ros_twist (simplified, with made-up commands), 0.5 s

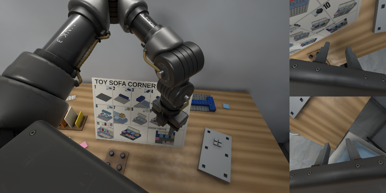R 551 -357 241, 0 0 -100, 93 -36 -1, 42. L 380 100 183, 0 0 -100, -29 -96 0, 43. Base. Head 30 49. Camera 119 39 650, 57 33 -75, 50 -87 0

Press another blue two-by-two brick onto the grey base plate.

right_twist: {linear: {x: 0.000, y: 0.000, z: 0.000}, angular: {x: 0.00, y: 0.00, z: 0.00}}
right_gripper: {position: 0.042}
left_twist: {linear: {x: 0.000, y: 0.001, z: 0.000}, angular: {x: 0.00, y: 0.00, z: 0.00}}
left_gripper: {position: 0.043}
cmd_vel: {linear: {x: -0.001, y: 0.000}, angular: {z: 0.613}}
head: {pan: 0.00, tilt: 0.00}
